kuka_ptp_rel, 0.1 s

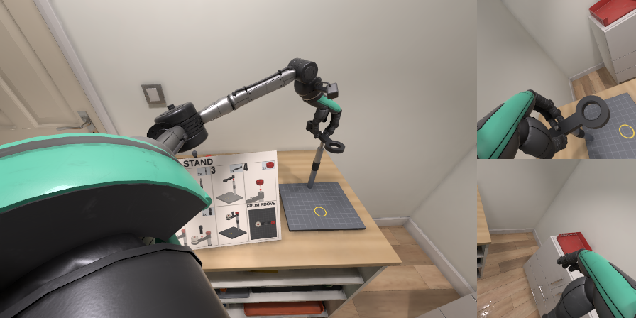R joints 31 94 -1 132 86 -80 43, 386 -299 388, 0 0 -100, 100 0 0, 96, tips 15 -12 123, 21 106 124, 4 106 125, -13 107 122, -28 104 102. L joints 73 56 -55 83 77 -70 0, 598 307 289, -1 0 -100, -93 37 1, 17, tips 15 -29 124, 23 -60 125, 6 -61 125, -10 -43 55, -22 -41 51. Torso joints 322. Base. Head 52 36. Camera 78 68 592, 47 63 -61, 78 -62 -4

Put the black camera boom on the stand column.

R: PTP_REL {A1 -0.25, A2 -0.04, A3 0.26, A4 0.00, A5 -0.02, A6 -0.04, A7 0.02}
L: PTP_REL {A1 -0.44, A2 -0.82, A3 0.09, A4 0.09, A5 0.78, A6 0.20, A7 -1.71}
L: GRIP(1.9)
